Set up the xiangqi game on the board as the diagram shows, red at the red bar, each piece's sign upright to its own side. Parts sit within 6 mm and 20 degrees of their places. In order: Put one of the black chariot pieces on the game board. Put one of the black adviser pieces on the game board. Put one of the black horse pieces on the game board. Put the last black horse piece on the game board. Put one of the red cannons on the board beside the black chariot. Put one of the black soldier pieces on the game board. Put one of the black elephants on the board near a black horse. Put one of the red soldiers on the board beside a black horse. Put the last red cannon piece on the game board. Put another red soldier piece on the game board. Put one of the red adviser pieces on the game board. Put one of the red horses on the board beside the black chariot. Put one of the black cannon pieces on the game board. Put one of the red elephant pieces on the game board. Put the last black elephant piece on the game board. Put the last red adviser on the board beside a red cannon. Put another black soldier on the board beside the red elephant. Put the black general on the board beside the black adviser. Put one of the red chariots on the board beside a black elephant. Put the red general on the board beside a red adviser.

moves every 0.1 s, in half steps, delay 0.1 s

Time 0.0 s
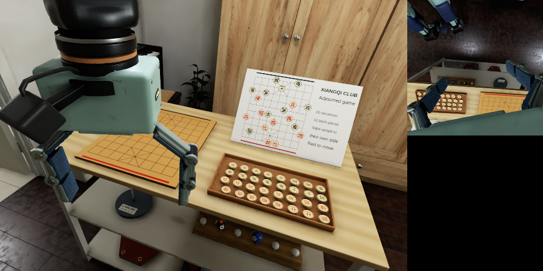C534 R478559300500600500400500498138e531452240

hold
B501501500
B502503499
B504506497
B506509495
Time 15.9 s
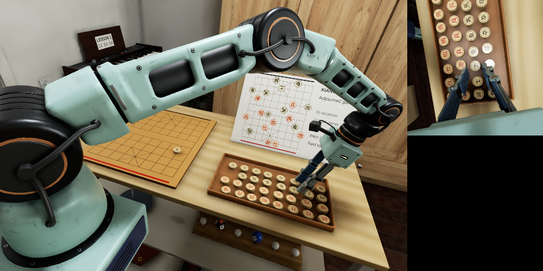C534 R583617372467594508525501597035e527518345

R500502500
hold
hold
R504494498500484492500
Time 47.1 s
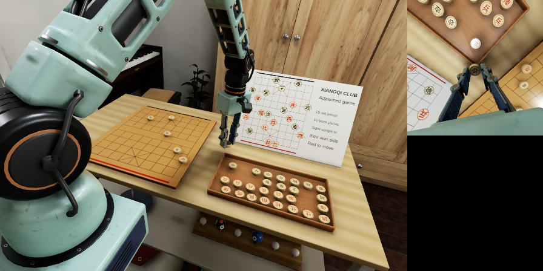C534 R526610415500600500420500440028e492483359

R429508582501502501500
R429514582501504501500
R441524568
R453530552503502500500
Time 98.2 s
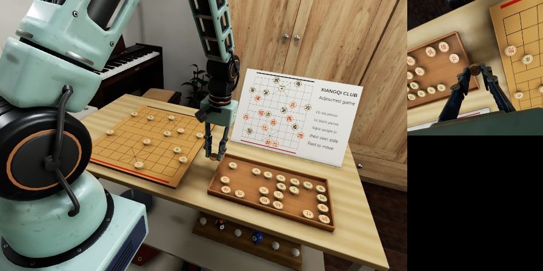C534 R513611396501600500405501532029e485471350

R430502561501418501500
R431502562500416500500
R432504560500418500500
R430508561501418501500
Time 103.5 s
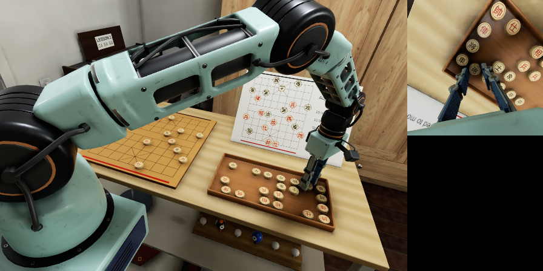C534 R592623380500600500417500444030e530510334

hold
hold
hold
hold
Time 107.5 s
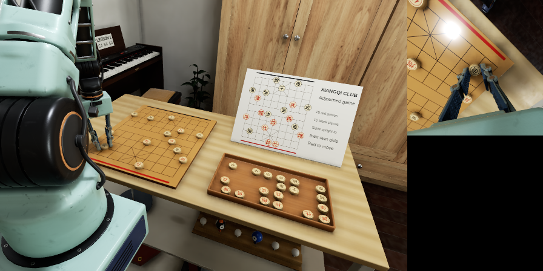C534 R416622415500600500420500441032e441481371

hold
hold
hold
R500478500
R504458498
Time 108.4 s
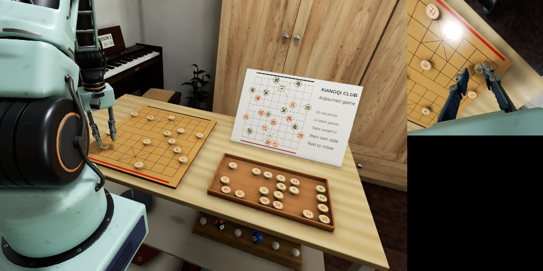C534 R421613413500600501419500442036e446474365

R615486455499508501500
R619492454497510500500
R621494452499510499500
R618496452499508499500
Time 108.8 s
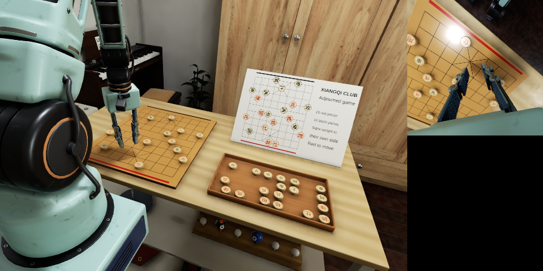C534 R446610404499600500415500447036e459467356

R619496454499508499500
R622498454499510499500
R621500452500510500500
R619500451500510500500
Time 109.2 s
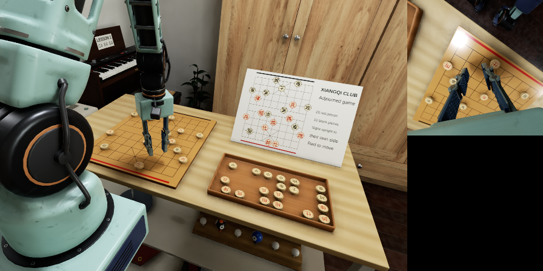C534 R469609395500600500412500452036e471464348

R618500452500510497500
R618500455500508497500
R622502454499508499500
R622504451499510499500
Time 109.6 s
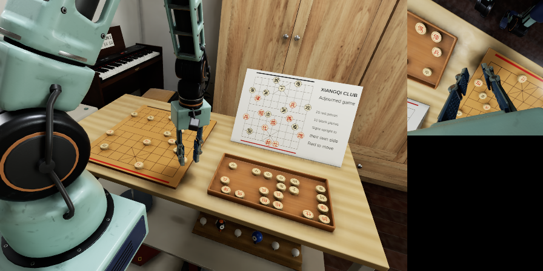C534 R498609384500600501409500459036e483464340

R618506452499510499500
R619506454500510497500
R619510454500510497500
R614514454499508499500
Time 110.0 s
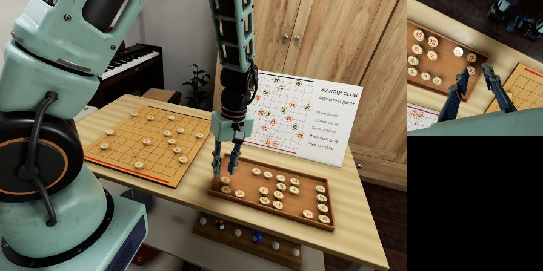C534 R525610373499600500406500466036e496468333

R600518461500508500500
R582522469501508499500
R558530477
R535532485500502497500
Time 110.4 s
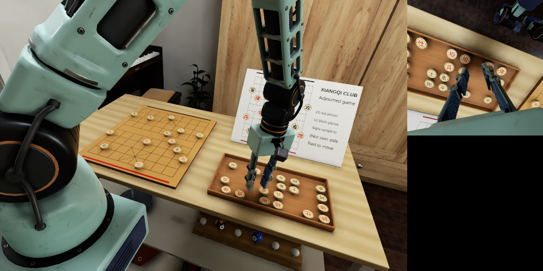C534 R547614365499600500404499472036e508475328

R515520495500502497500
R503506500
hold
hold
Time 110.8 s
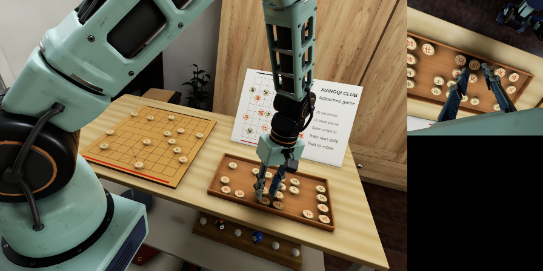C534 R552618363500600500404500473036e512479328

hold
hold
R500508500
R500516500
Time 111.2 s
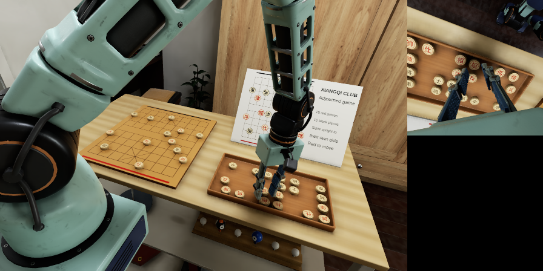C534 R552618363500600500404500473036e512479329

R499524501
R500526500500500500465
R500518500
R500508500
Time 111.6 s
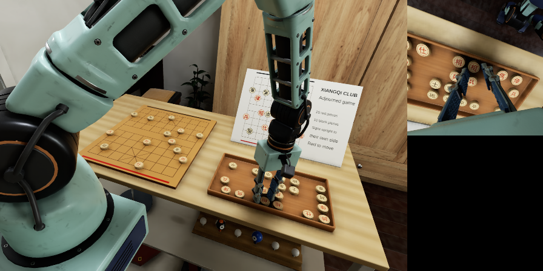C534 R552624363500600500404500473031e514482330

hold
hold
hold
hold
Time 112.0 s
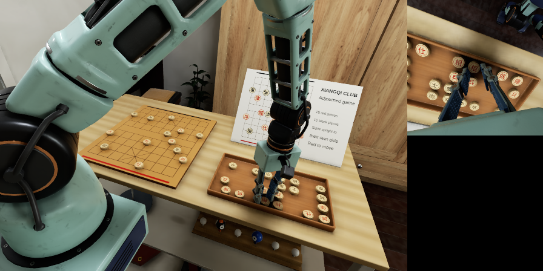C534 R552624363500600500404500473030e514482330

R500482500
R497460503500502500500
R481452512500516500500
R459458528500530500500
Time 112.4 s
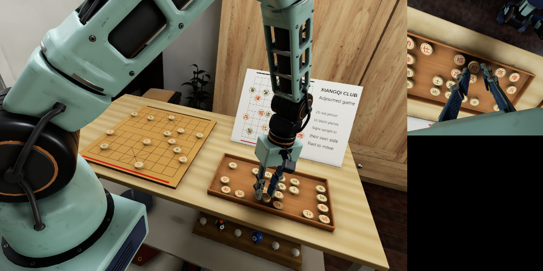C534 R551618364500600500403501475030e512479329

R435468546500548500500
R415478558499562501500e442474544
R403486566499570501500e436478553
R400490566499574501500e434484556
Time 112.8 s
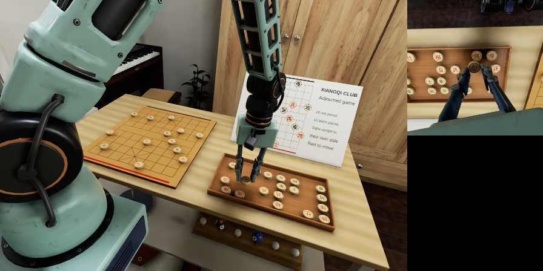C534 R536612374501600500401500515030e500472336

R400494569500578500500
R399496571500580500500
R398498569500580500500
R399498568501578501500
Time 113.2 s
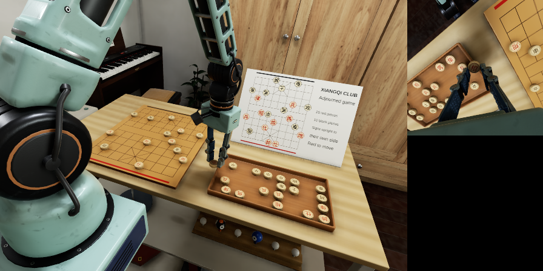C534 R516611387501600500421501562030e484469348

R400498569501578501500
R402500568501578501500
R399502568500578500500
R399502568500578500500
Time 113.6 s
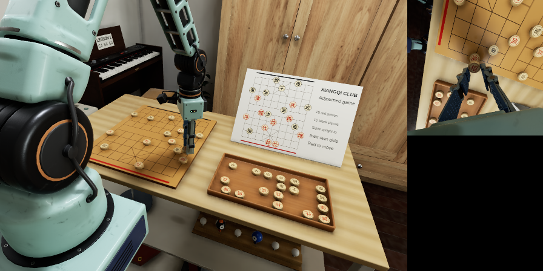C534 R491611404500600500478500598030e467470358

R399502571501578501500
R399504571501580501500
R399504571500580500500
R398506569501580499500
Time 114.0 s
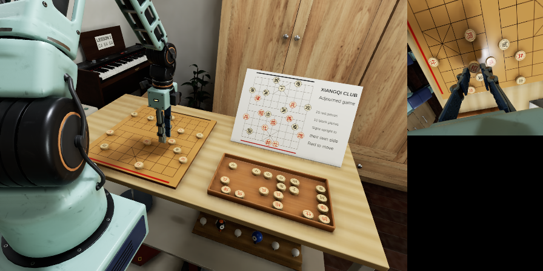C534 R468611419500600499537501593030e448475366

R398510569501578499500
R402514568503576500500
R415520558503568500500
R432524546501558501500
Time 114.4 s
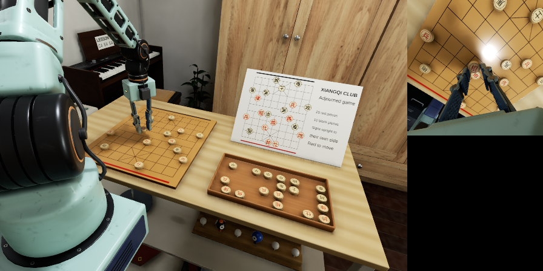C534 R446614434500600499582500557030e429484371

R455530532501542501500
R474532520501528501500
R491530508501514501500
R499522501503504500510
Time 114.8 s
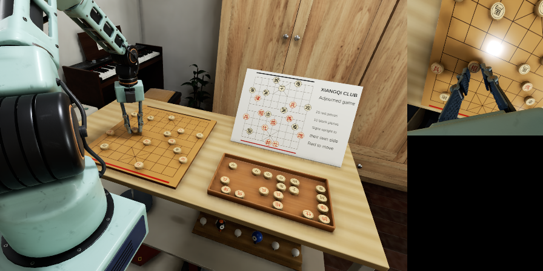C534 R437620440500600499595500531030e420494375

R500512500501500499506
R499504499500500500500
hold
hold
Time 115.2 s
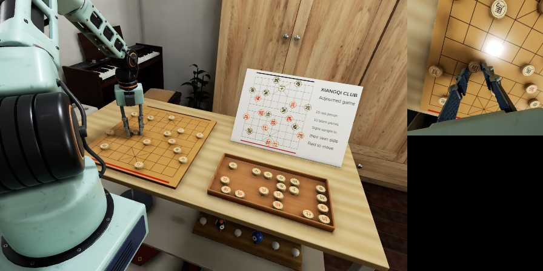C534 R437623440500600500595500531036e420496376

hold
R500478500
R504458498500498500500
R523450489500492500500
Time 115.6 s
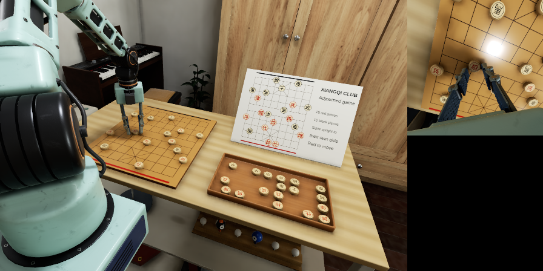C534 R437619440500600500595500531036e420494375

R548458476497482500500
R576468463497472500500
R598480451496464499500
R608488446497458497500
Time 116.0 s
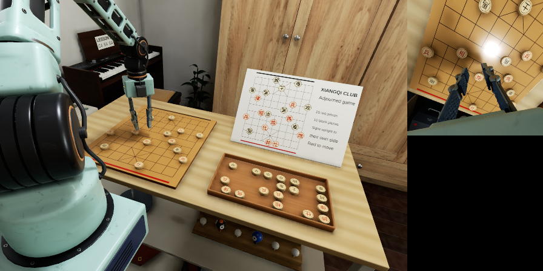C534 R450611434500600499589500546036e426486371

R614490444497454497500
R613492443494454497500
R614496441496454496500
R613498443497454497500
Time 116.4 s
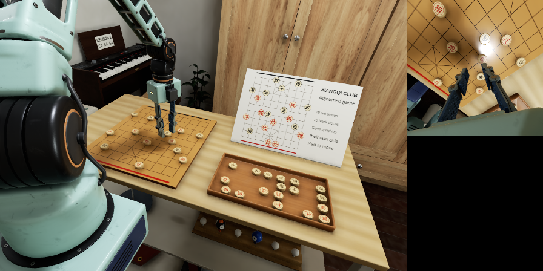C534 R472609423502600498571500571036e441479369

R613498443497454497500
R613500443497454497500
R614500444498454496500
R614500441498454496500
